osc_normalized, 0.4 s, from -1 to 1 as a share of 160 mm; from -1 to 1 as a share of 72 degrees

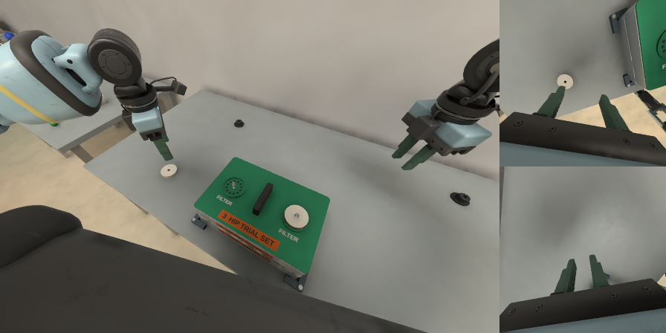R 536 -270 993, 0 -2 -100, -94 -34 0, 26. L 450 316 976, -1 0 -100, -77 -64 1, 64. Base. Camera 194 19 1288, 61 15 -78, 25 -97 0

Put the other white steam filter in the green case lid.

[0.000, 0.000, 0.000, 0.000, 0.000, 0.000, 0.53, 0.084, 0.359, -0.387, 0.000, 0.000, 0.000, -0.17, 0.000, 0.000, 0.000]
